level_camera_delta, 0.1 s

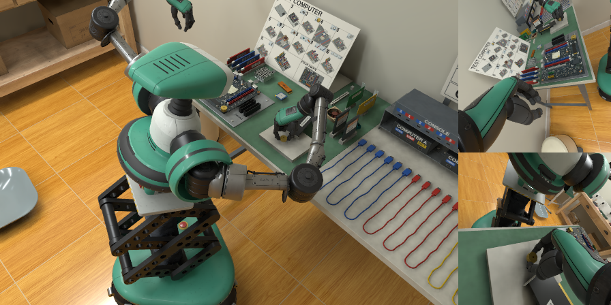R 188 1081 1057, -1 100 0, -100 -1 7, 10, tips 15 30 124, 15 64 126, 7 44 69, -10 40 61, -21 40 55. L -199 939 1565, 1 100 1, -94 0 35, 13, tips 15 -33 125, 24 -61 126, 7 -61 126, -10 -41 66, -21 -39 59. Base. Camera 1964, -1 74 67, 100 1 0

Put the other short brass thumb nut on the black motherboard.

R500499500500500500501t500499500i500502500m500500501r500500501l500500501 L500500500500500500501t500500500i500500500m500501500r500500500l500500500 B500500500
